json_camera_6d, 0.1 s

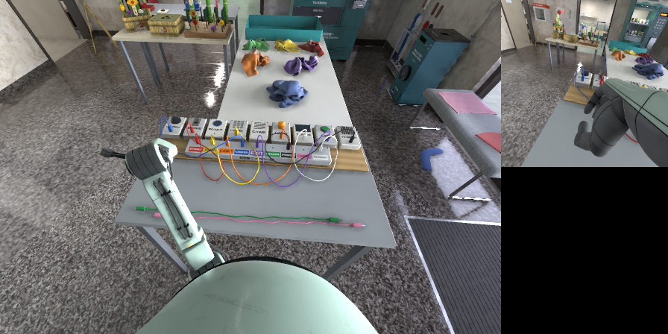R -330 -4 722, -44 49 75, 19 -77 61, 9, tips 22 36 129, 23 76 131, 8 52 89, -13 48 80. Base. Camera 678, 0 -63 -77
{"arm": {"position": [-0.330, -0.004, 0.722], "rotation": [-0.876, -0.412, -0.251, 0.186, -0.769, 0.611], "gripper": 0.009, "thumb": [0.022, 0.036, 0.129], "index": [0.023, 0.076, 0.131], "middle": [0.008, 0.052, 0.089], "ring": [-0.013, 0.048, 0.080]}, "base": [0.000, 0.000, 0.000]}

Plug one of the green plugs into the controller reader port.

{"arm": {"position": [-0.340, 0.046, 0.710], "rotation": [-0.854, -0.435, -0.286, 0.183, -0.764, 0.618], "gripper": 0.009, "thumb": [0.022, 0.036, 0.129], "index": [0.023, 0.076, 0.131], "middle": [0.008, 0.053, 0.089], "ring": [-0.013, 0.048, 0.080]}, "base": [0.000, 0.000, 0.000]}
